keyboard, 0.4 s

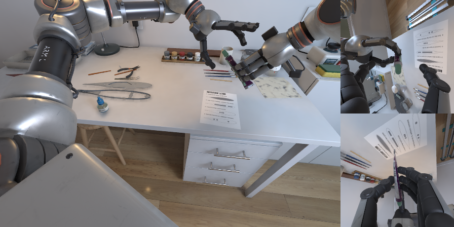R 237 256 449, -50 79 35, -58 0 -81, 6, tips 0 -13 145, 23 9 146, 0 11 146, -23 12 146. L 183 213 485, 65 62 -44, -55 78 30, 102, tips 0 61 145, 23 -102 129, 0 -58 147, -23 -101 130. Camera 427, 0 71 70, 100 0 0

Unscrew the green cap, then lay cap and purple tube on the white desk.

R> x6 L> a8 r6 w5 i33 e31 l22 x26 thumb 0 -7 1 middle 0 15 0
